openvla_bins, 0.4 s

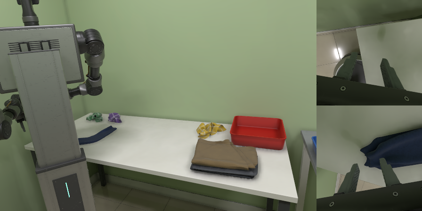R -645 207 1451, -1 96 29, 99 -2 11, 44. L -851 148 1444, 0 88 48, 70 -34 63, 50. Base. Camera 636, -8 -95 -30

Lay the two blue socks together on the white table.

131 146 134 132 136 101 102 128 128 128 128 128 128 116 128 128 128
